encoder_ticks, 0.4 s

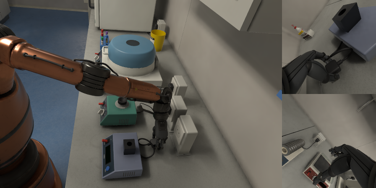R joints -35 40 6 97 -67 44 83, 497 100 354, 0 0 -100, 100 0 0, 81, tips 13 -10 103, 18 89 104, 3 90 105, -11 90 102. L joints 68 79 -67 45 -75 -77 63, 153 735 35, -7 -3 -100, -100 -7 7, 41, tips 13 -13 105, 20 -66 105, 5 -66 105, -9 -34 55. Torso joints 243. Camera 643 514 730, -75 19 -64, 15 98 12
1653,2500,2112,3152,1288,2547,2989,81,13,-10,103,18,89,104,3,90,105,-11,90,102,2816,2943,1284,2558,1192,1167,2767,41,13,-13,105,20,-66,105,5,-66,105,-9,-34,55,243

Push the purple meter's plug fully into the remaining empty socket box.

1653,2500,2112,3152,1288,2547,2989,81,13,-10,103,18,89,104,3,90,105,-11,90,102,2817,2944,1284,2557,1192,1168,2766,32,13,-14,105,20,-59,106,5,-63,105,-9,-34,55,243
